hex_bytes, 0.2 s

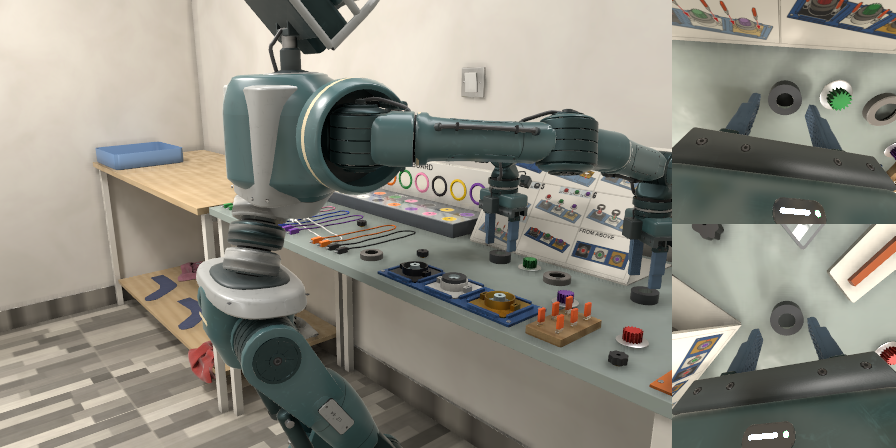R 578 406 1054, 0 100 1, 2 1 -100, 62. L 371 410 1302, -1 100 1, 44 1 -90, 63. Base. Camera 456, -1 26 96, 100 3 0

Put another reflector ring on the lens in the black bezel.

8078028058008008006EA8008008008008008006E7800800800
